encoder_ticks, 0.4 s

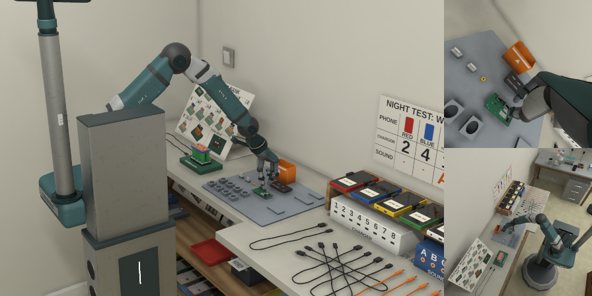R joints 104 39 103 10 -18, -72 -554 58, -15 17 -97, 1 -99 -17, 5, tips 15 32 125, 16 61 126, 6 43 74. Torso joints 665. Base. Camera -1556 616 960, 77 -51 -38, -55 -84 0
3229,2491,3219,2161,1847,5,15,32,125,16,61,126,6,43,74,665,0,0,2048

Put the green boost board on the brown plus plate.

3230,2484,3286,2024,1834,5,15,32,125,16,62,126,6,43,75,665,0,0,2048
